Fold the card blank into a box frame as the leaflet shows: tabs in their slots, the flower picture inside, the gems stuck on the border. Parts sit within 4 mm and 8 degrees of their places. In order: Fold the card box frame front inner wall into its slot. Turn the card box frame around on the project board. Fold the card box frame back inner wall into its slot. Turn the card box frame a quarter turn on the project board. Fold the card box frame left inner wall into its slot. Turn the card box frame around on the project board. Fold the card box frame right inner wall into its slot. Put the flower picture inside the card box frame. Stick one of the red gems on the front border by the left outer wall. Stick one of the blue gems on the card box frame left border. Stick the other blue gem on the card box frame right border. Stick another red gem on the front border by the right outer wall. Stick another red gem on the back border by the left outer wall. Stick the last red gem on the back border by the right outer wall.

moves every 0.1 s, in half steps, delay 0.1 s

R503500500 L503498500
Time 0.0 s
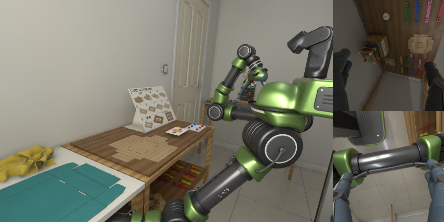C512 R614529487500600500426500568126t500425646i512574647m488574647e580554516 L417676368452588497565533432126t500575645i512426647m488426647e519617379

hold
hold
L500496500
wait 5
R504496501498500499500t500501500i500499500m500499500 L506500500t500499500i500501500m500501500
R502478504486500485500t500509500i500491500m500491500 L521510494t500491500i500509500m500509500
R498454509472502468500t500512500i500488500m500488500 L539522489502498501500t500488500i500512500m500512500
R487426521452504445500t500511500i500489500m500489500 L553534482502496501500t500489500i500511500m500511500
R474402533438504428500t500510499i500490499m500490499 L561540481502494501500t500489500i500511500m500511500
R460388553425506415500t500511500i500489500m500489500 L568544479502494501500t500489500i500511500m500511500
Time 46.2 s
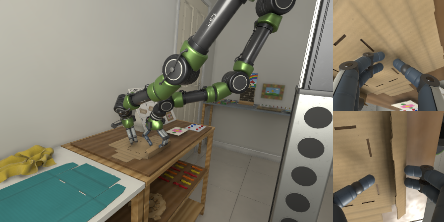C512 R493594472510599494586488450046t500469630i512532631m488532631e582510477 L462594488524596516466493594015t500517645i512485646m488484647e514500419

R477514514519500531500i500495499
R485514509514500523500m500496499 Li500486506
R490512505i500497500 Li500486506
Rm500497500
Ri500498500 Li500485506
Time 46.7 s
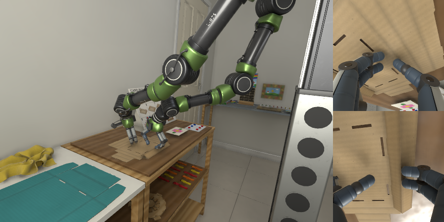C512 R490596474495600504586506450042t500469630i512528630m488528630e587511476 L462594488524596516466493594015t500517645i512485646m488484647e514500419

Ri500499500m500498500
Rm500499501
Ri500500501
hold
Ri500501501m500500501 Li500485506
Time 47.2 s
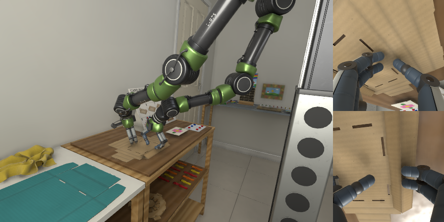C512 R490596474494600504586507450042t500469630i512528630m488528630e587511476 L462594488525596516466493594016t500517645i512484646m488484647e514500419

hold
R499500502501500503500i500501501
R503486499505500508500i500501501m500500501 Li500485507
R512476496505500510500i500501501 Li500485507
R524474489505500510500 Li500485507
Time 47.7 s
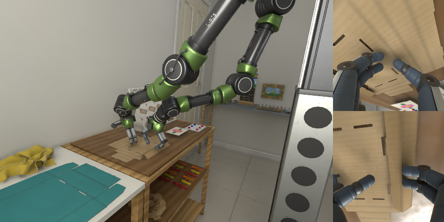C512 R490595473492600505586509450043t500469630i512529631m488529631e588511476 L462594489525596516466493594016t500517645i512484646m488484647e514500419

R532484483i500501500
R537496479502500501500
R537512479499500497500m500500499
R531526481498500496500
R519538488497500493500
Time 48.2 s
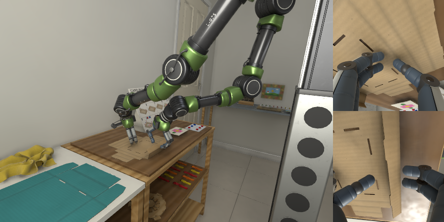C512 R497592469489599507586513450043t500469630i512530631m488529631e597514476 L462594488525596516466493594016t500517645i512484646m488484647e514500419

R504542498497500493500
R492538505496500495500
R484528511 Li500485507
R478518512
R477510514 Li500486507
